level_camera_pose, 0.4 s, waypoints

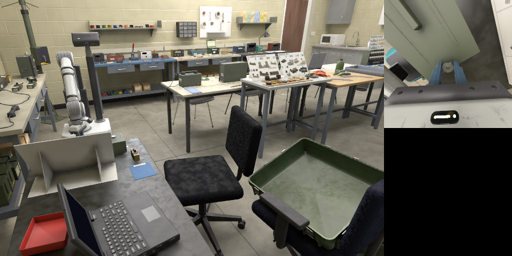R -695 657 1352, 0 100 1, -7 1 -100, 24. Base. Camera 1448, 0 39 92, 100 1 0
R326664588500600501493501400024 B500500500

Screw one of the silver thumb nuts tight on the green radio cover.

R326664588500600501427501432000
